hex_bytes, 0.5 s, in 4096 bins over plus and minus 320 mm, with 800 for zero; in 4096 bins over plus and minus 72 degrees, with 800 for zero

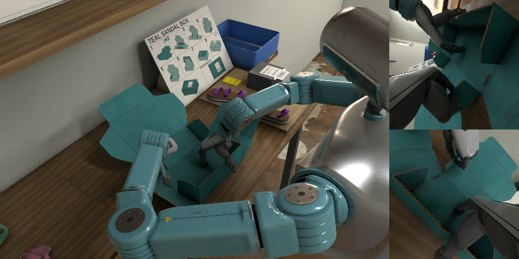R 69 821 839, 22 96 -15, -80 27 53, 96, tips 15 -10 122, 21 104 125, 5 100 126. L -123 782 827, -47 83 29, -61 -7 -79, 0, tips 17 -37 106, 19 -50 108, 7 -45 63. Base. Camera 853, 0 62 78, 100 1 0

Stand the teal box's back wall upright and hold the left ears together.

8008008008008008000008008008008008008007F98207FA8D88037F47AD6387BAFFF800800800800800800800800800800800800
